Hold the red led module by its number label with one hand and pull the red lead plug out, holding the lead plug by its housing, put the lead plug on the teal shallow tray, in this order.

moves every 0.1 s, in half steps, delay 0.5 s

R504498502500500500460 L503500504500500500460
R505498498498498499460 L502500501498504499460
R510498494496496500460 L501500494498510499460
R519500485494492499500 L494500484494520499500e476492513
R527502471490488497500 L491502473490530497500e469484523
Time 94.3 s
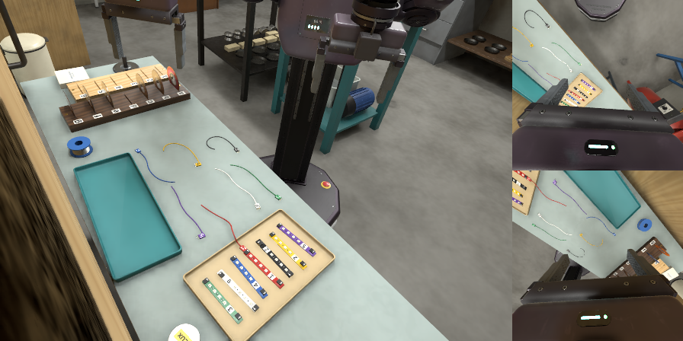C544 R457575398500600500401500513110e460503474 L549575382500600500599500486110e607506431

R537502460485484495460 L488502465488540497500e465488521
R542502454483480494460 L485502457487548496500e470502508
R546504451483478494460 L484502455484554497460e472510498
R549504448481478493469 L483504452484554497460
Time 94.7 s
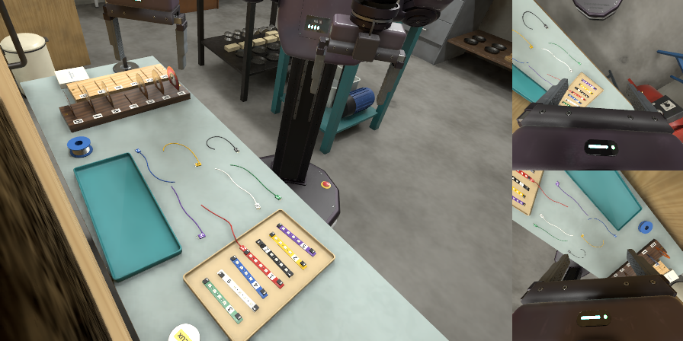C544 R458575396500600498401501511102e460504474 L549575381501600499598499481110e606506432

R549504450481478493500e485526477 L484504455484552497460
R546502451480478495500e485526475 L482504456485552495463e484516488
R544502450480478495500e493522477 L482504456485552495500e488526479
R547502449481478493500 L482504456484554497500e492526476
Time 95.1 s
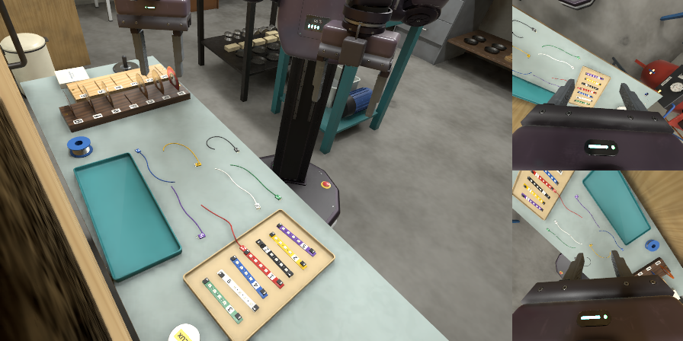C544 R467576385506599486400506495037e458506472 L544576371502599488583492446072e599504436

R549504450483480494500 L482504456484554497500e496528476
R548502452483480494500 L482504456485552495500e493528479
R548502452480478495500 L482504456485552495500e493526479
R548504452480478495500 L481504457484554497500e495526478
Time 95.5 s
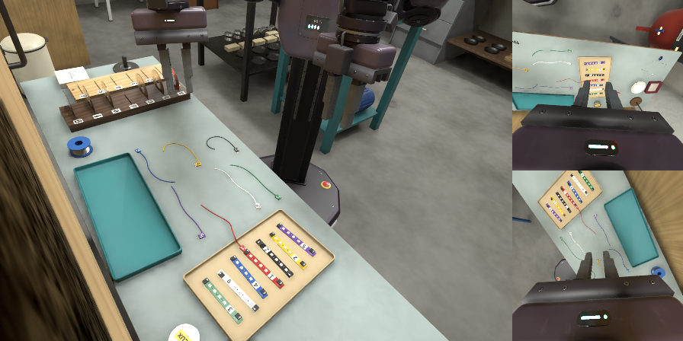C544 R477578374514596474403508477021e456511468 L540577360498597477555482418020e596507433

R547506454481478493500 L480506459486554497500e496532476
R548504452481478493500 L481506457485554495500e493532479
R548504452481478493500 L481506457485552495500e490534480
R547506454481478493500 L480508459484552497500e487536480
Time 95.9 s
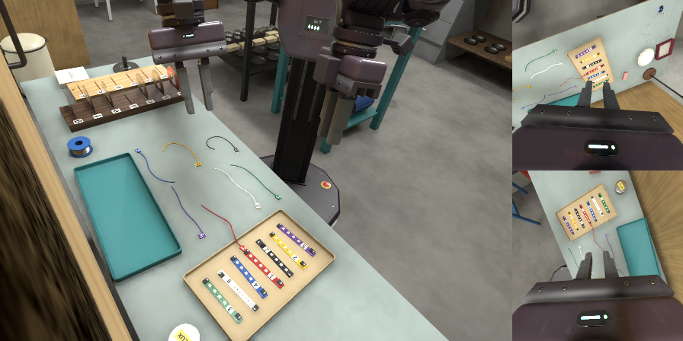C544 R487579362523591465408508461021e456514463 L535578350490594468517470406020e595512429

R543506457483480494500 L481508462486550497500e485540481
R542504460482482496500e510532465 L483506465487548496500e481538484
R536504466485484495500e503540466 L486506473488540497500
R528506474488488497500e502544468 L489506481490532497500
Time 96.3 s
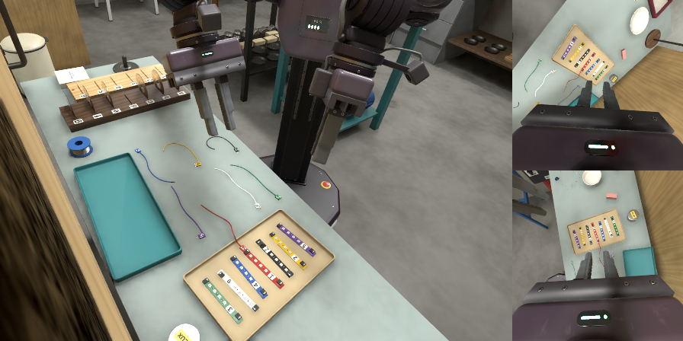C544 R497580351534584458417506445021e457518457 L530580339480591464478460411020e595518425

R519504483492490498500e501540474 L494504486492524498500
R513502491495494497500e503528479 L497500492496514500500
R508500497e504516487 L500500500497506501500
hold
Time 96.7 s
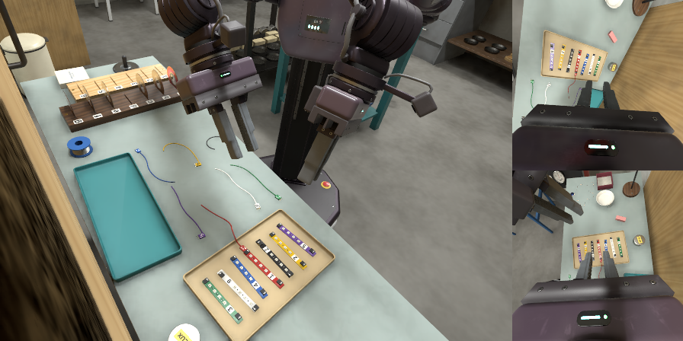C544 R505582343543578454425502434021e458522453 L526582332470589465450454427020e593523422

hold
hold
hold
hold
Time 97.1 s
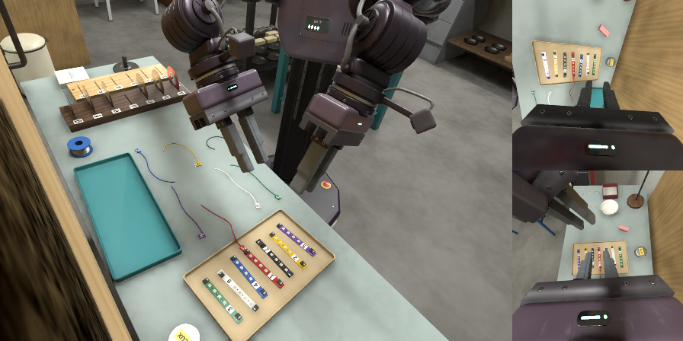C544 R509583338547574453429500429021e458530448 L524583328466587466438452438020e591527421

hold
R505496504 L508498506
hold
R505496503 L506498505
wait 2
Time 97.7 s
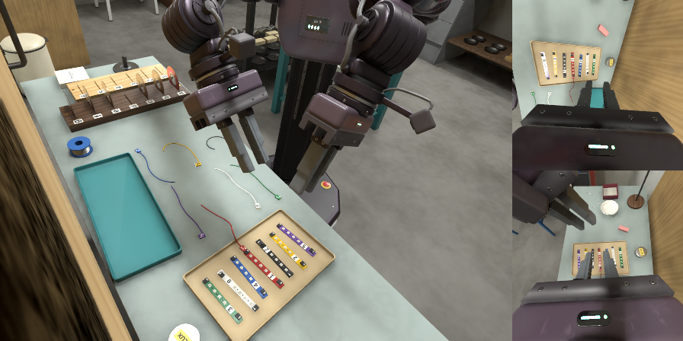C544 R509583339547574453429500429021e458530448 L524583328466587465438451438020e591527421

hold
R503502504 L505504504
R503512504e505516494 L505512504e490526497
R501524503e505530494 L503524504e487540498
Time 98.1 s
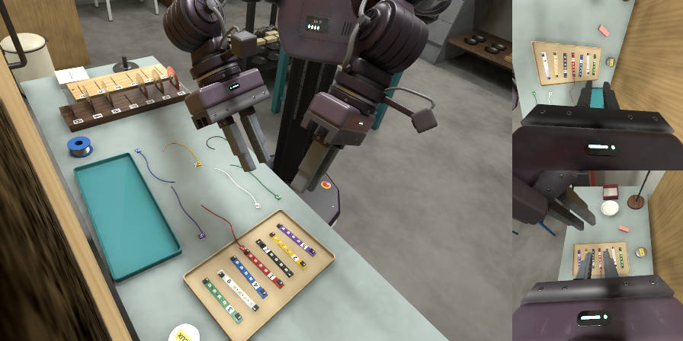C544 R509583339547574453429500429021e458530448 L525583329466587465438451438020e592526421

R501534503e505540494 L503534504e489548499
R502540501e505544494 L504542502e492550498
R504548502e503548493 L505550504e495554496
R503548504e503546493 L505548504e495552496
R503542504e505544494 L505542504e492550498
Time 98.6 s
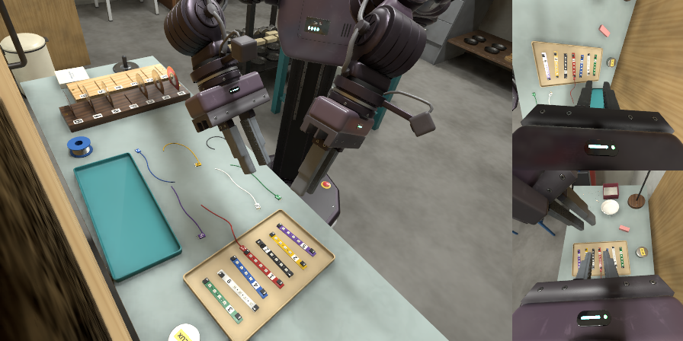C544 R509586339547574453429500429021e458533448 L525586329466587465438451438020e592529421

R501536503e505544494 L505536504e491550500
R503536504e506544492 L503538504e489552499
R504540502e506544492 L503540504e490552497
R502538501e506542492 L503538504e492550498
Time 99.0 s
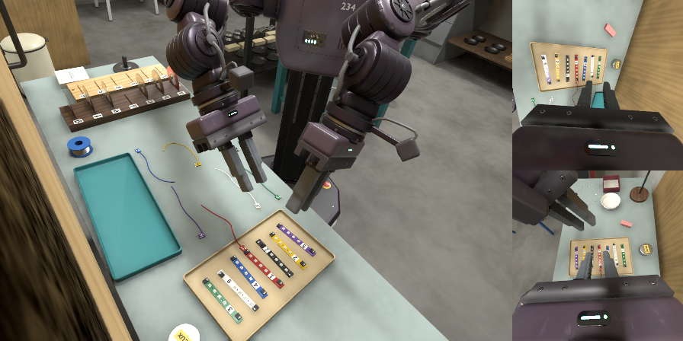C544 R509596339547574453429500429021e457542448 L525597329466587465438451438020e592539421

R501538503e505542494 L505538504e492548498
R503538504e505542494 L505538504e492550498
R503538504e505544494 L503540504e492550498
R502538501e505544494 L503540504e492550498
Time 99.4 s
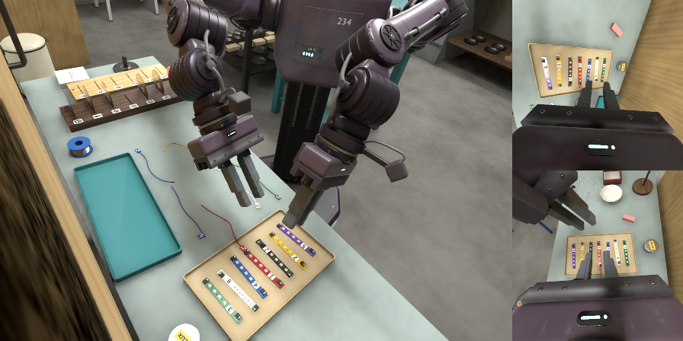C544 R509604339547574453429500429021e457549448 L525605329466587465438451438020e592546421

R502538501e505542494 L503538504e492550498
R503538504e505542494 L504536502e492548498
R503536504e505542494 L505538504e492548498
R501536503e505542494 L505538504e492548498
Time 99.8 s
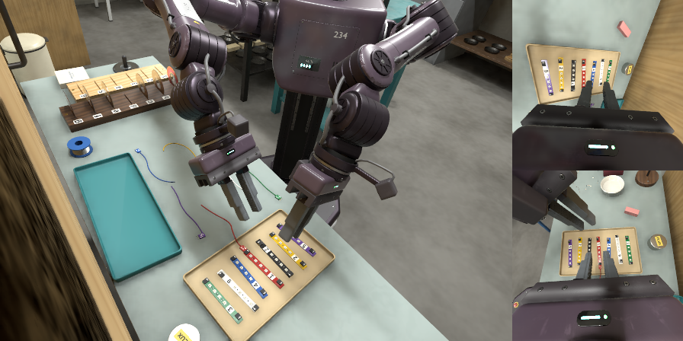C544 R509613339547574453429500429021e457558448 L525613329466587465438451438020e592555421

R502534501e505542494 L503536504e492548498
R502532501e507540495 L503532504e491546500
R503526504e509536495 L503526504e490544502
R503514504e507524495 L503514504e490532502
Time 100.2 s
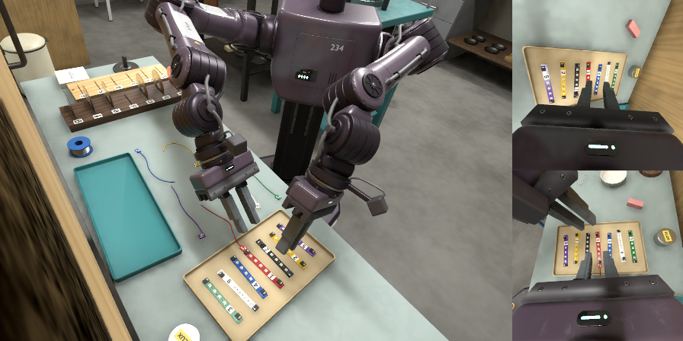C544 R509622339547574453429500429021e458567448 L525622329466587465438451438020e592564421

hold
hold
hold
hold
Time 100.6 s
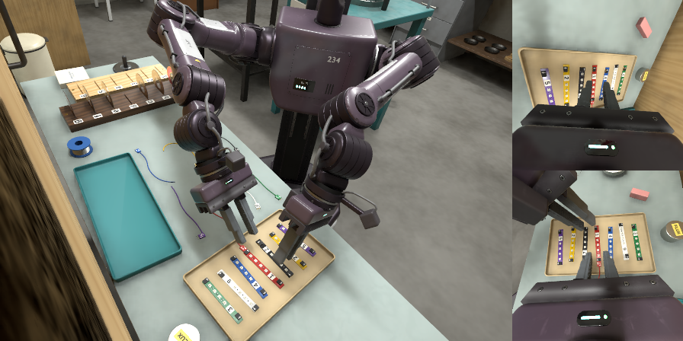C544 R509631339547574453429500429021e458578448 L525631329466587465438451438020e592574421

hold
R499512502 L498510499
R498524504 L493522497500502500500
R499534502 L490530493
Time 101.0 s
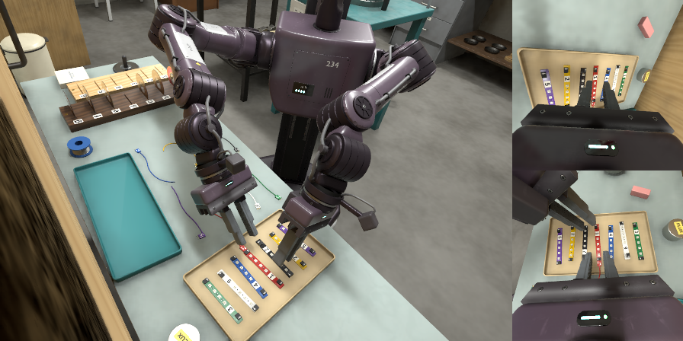C544 R509631339547574453429500429021e458578448 L525631329466587465438451438020e592575421

R499534502 L491530491
R501526503 L492524494
R503514504 L496514498500500500500
R504506502
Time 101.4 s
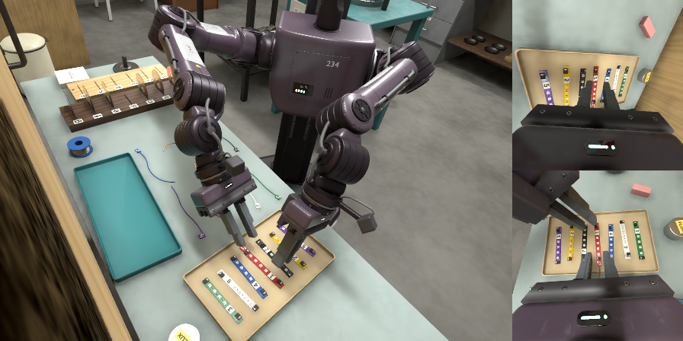C544 R509634339547574453429500429021e457580448 L524634328466587466438451438020e590577421

hold
hold
hold
R501500503499500502480
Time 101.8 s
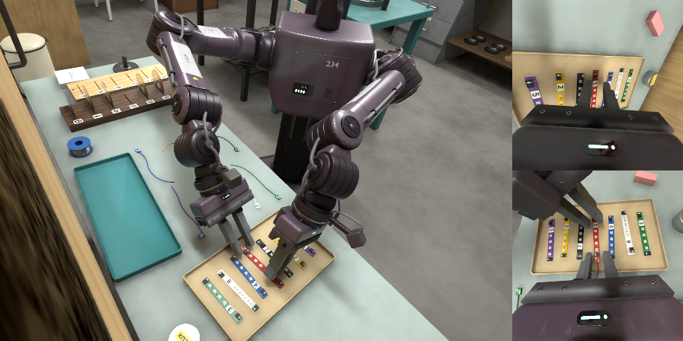C544 R509640339547574453429500429021e456582447 L522639326466588466438452439020e587582420

hold
hold
hold
hold
R502500501
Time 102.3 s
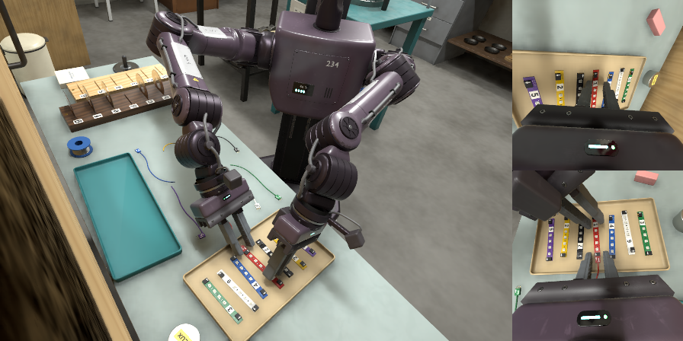C544 R509640339547574452429500429021e456582447 L521639326466588466438452439020e586583420

R502498501496500505500 L503500504
R502494501486500515500
R502490501478500523500
R504488502475500524500
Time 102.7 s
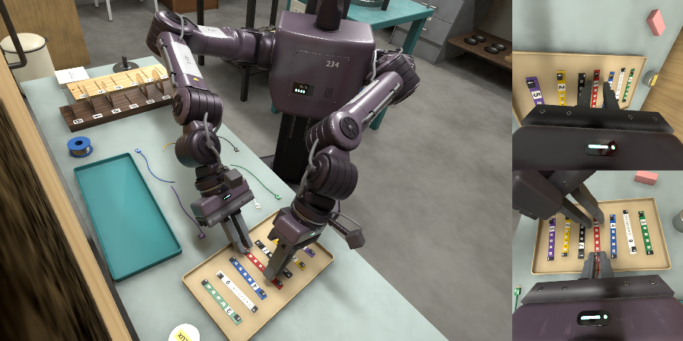C544 R509640339547574452429499429009e456582447 L521639326466588466438452438020e586583420

R503490504476500522500
R503492504478500523500
R504492502477500524500
R505494504477500524500
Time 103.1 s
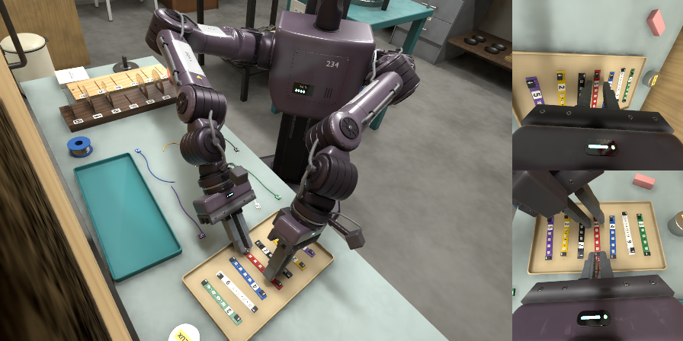C544 R509640339541574447430489430009e456581448 L521639326466588466438452438020e586583420

R505494504482500518500
R503496504491500509500
hold
hold
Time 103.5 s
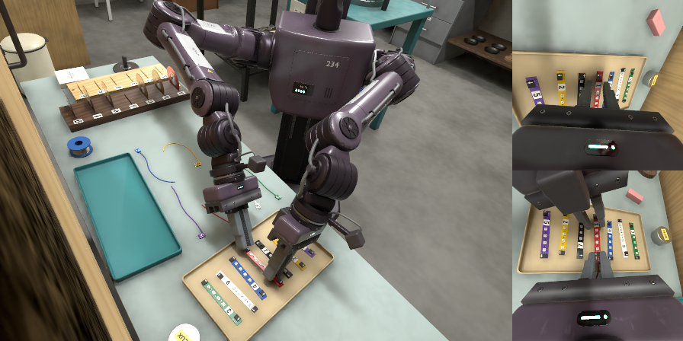C544 R509638339529570434434465434009e454578452 L521639326466588466438452439020e586583420

hold
hold
L503500504500500500480
L502500501
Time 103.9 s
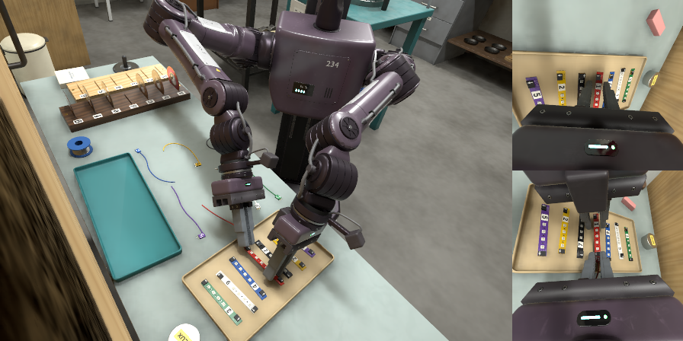C544 R509637340521565427439451438009e455576453 L521639326466588466438452439020e586583420

hold
hold
L502500505
hold
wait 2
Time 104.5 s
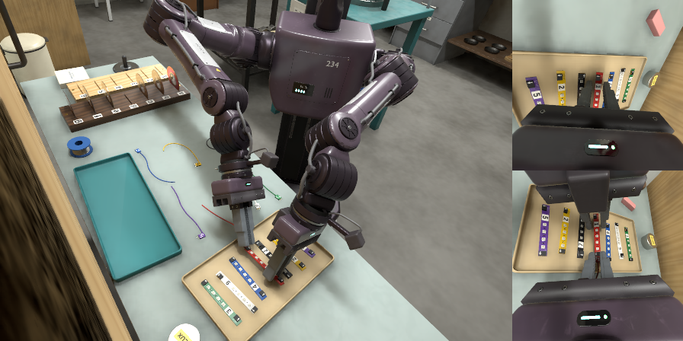C544 R509637340522565427438451438009e455576453 L521639326466588466438452438015e585584420

hold
R501498503 L503500504
R499498506 L504500502
R497498507 L506500501
R496498509
R495498511 L510500498
R495498511 L511500496
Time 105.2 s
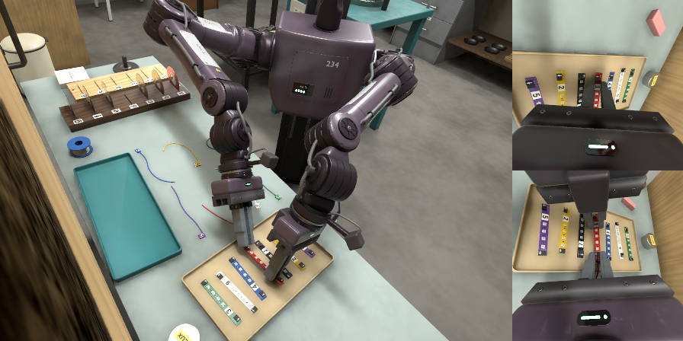C544 R509637340521565427438451438009e454576453 L521639326466588466438452438011e585584420

R496498509
L505498503
hold
hold
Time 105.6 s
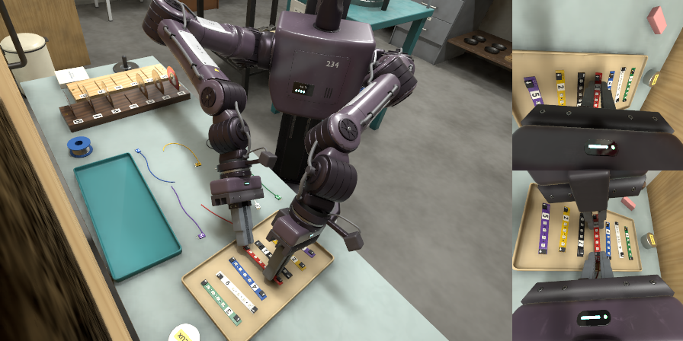C544 R509637340522565427438451438009e454576454 L521640326465588467437452439011e585584420

hold
R499488502501500498500 L505500504499500502510
R498474504504502497500 L505500504499500502507
R495452506504504495500 L505498504500500500500
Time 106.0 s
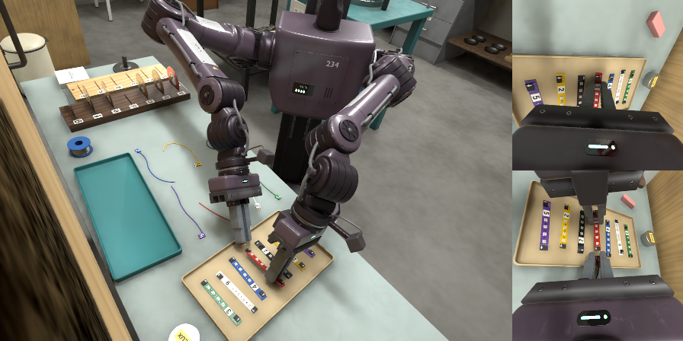C544 R508637341522565427438451438009e453576455 L522640325466588466438452438011e585585420

R488436510507504495500e500486509
R475422510510504494500e501484512
R463416511512506493500
R453418515512506490500
R443426517512506490500
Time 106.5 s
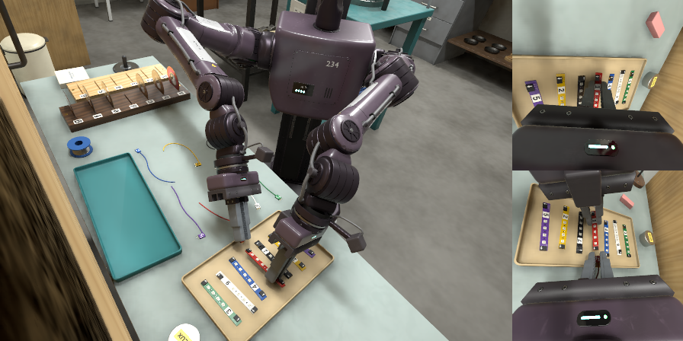C544 R507635342522566428437453438009e453575455 L522640325465587466438451439011e585584420

R429444519513506491500 L505494507
R420456519513506491500 L508484511
R413474518511506492500 L515466516
R411494519511506492500 L518450522
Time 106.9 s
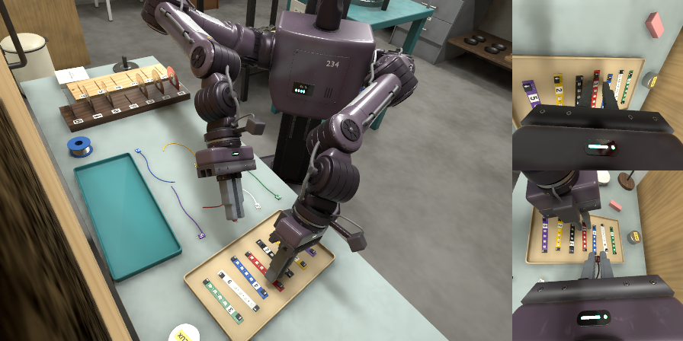C544 R502619344523569432433460437009e452571459 L522639325466588466438452439018e585585420

R411516519511506492500 L522430528
R416536517511506492500 L522420533
R427556513512506490500 L518428531
R439570511513508491500 L512444526
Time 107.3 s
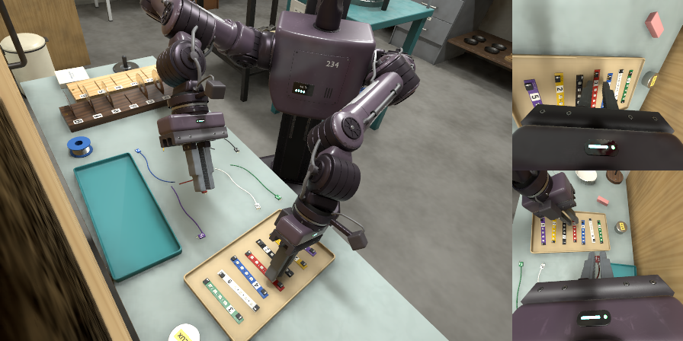C544 R486606347526574437427472437009e451567464 L522638326466588466437452439018e586583420

R453580506511506492500 L509462518
R466586506511506492500 L506478512
R479582506511506492500e490540480 L504490506
R489570504508506493500
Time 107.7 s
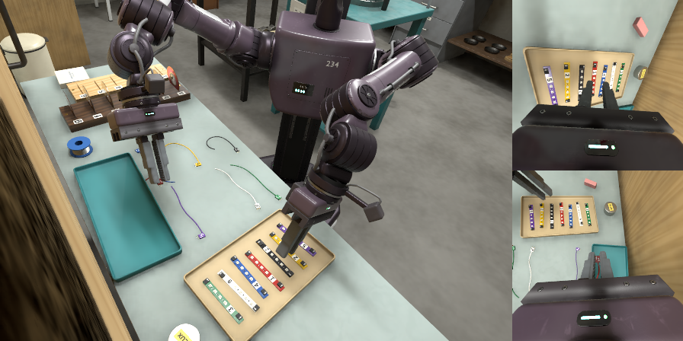C544 R466609351528577442423482439009e448569467 L526624331466587466438451439018e593571423

R496550503506504496500
R501528503
R504516502 L505498504
R502510501501500498500
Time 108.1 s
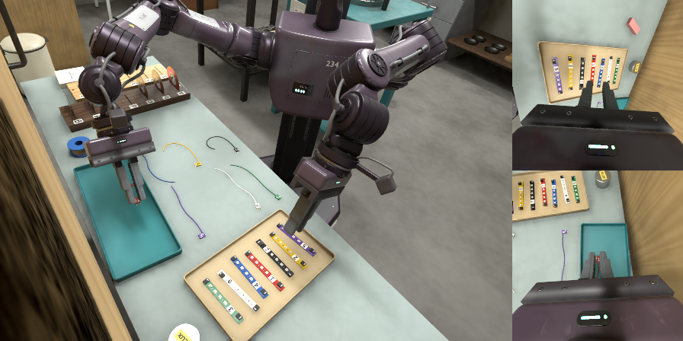C544 R455627352531580448419494441009e445576465 L527615335466588466438452439018e595566426

R502504501
hold
R503498504
hold
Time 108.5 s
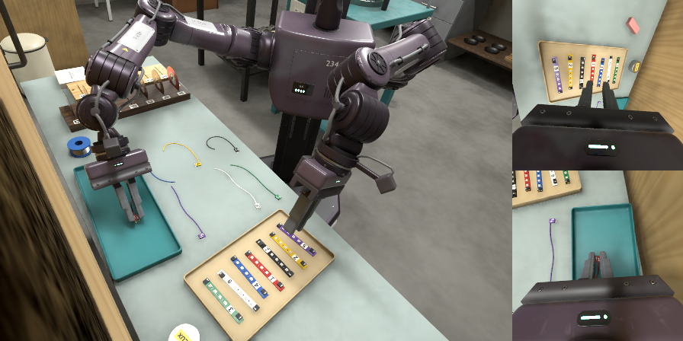C544 R453639352533581451418499443009e443582463 L528615335466588466438452439018e595566426

hold
R501498503500500500511
hold
hold
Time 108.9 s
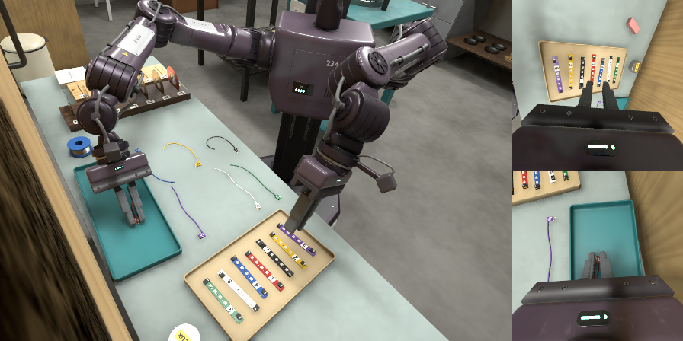C544 R453640352533581452418500443009e443582463 L528615335466588466438452439018e595566426

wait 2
R504498502
hold
R504490502
R504478502
R504458506
R506442512
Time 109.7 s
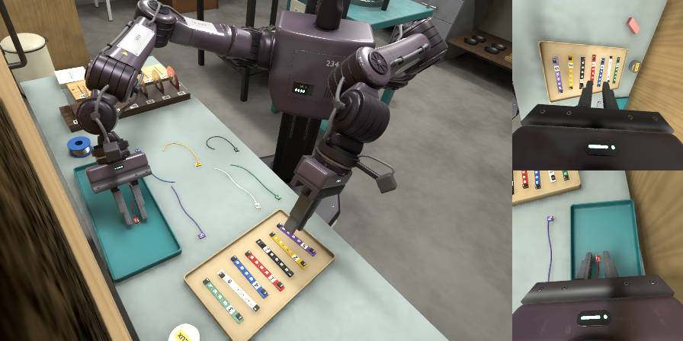C544 R453640352533581452418500443020e443582463 L528615335466588466438452439018e595566426

R508430520
R511426528
R513432533
R515446534
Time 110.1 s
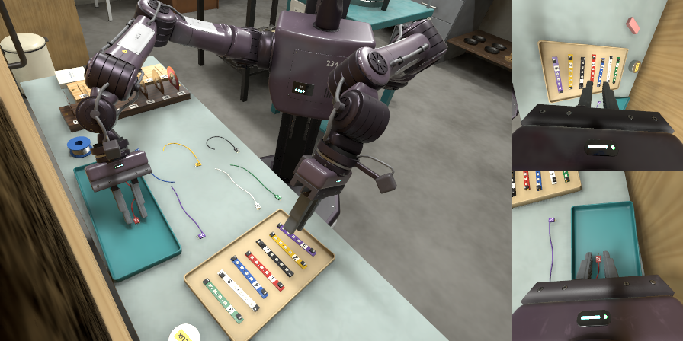C544 R453637352533581452418500443020e444580464 L527615335466588466438452439018e595566426

R512464526
R509478518
hold
R503496504
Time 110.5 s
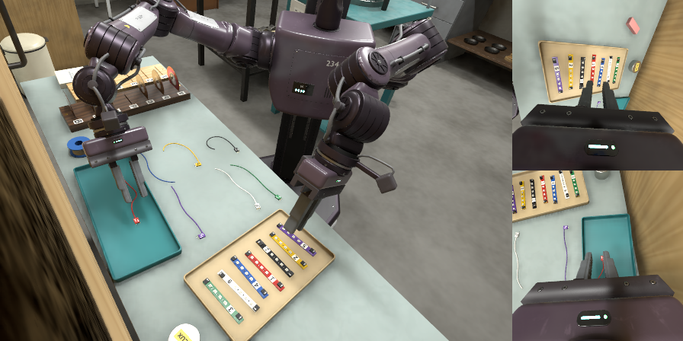C544 R454624356533581451418500443020e444575467 L528615335466588466438452439018e595566426

hold
hold
hold
hold
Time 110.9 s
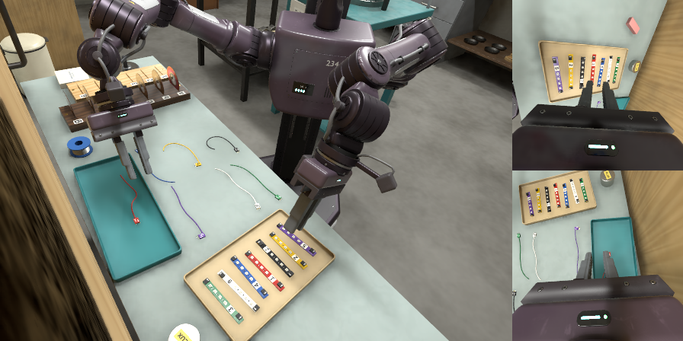C544 R456616361533581451417500444020e444572471 L528615335466588466438452439018e595566426

hold
hold
hold
hold
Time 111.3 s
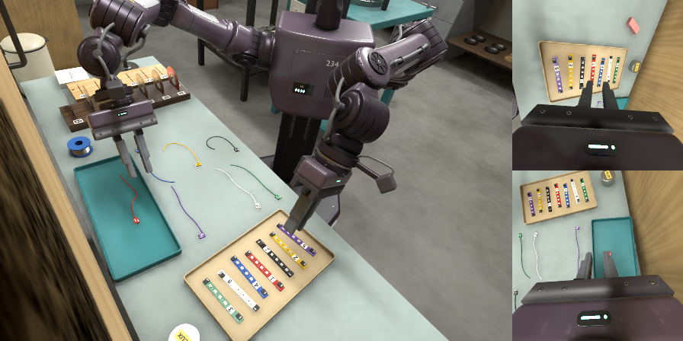C544 R456615362533581452417500443020e444572471 L528615335466588466438452439018e595566426

hold
hold
hold
hold
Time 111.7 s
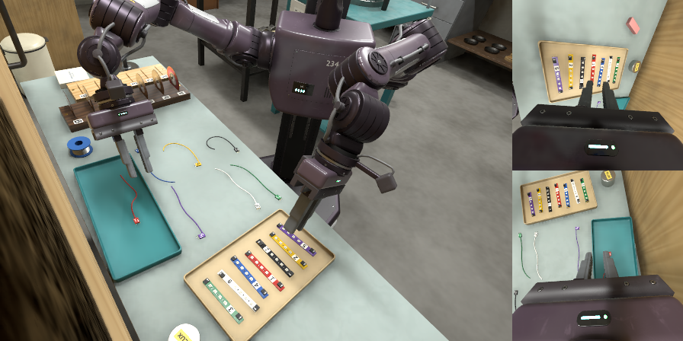C544 R456615362533581452418500443020e444572471 L528615335466588466438452439018e595566426

done
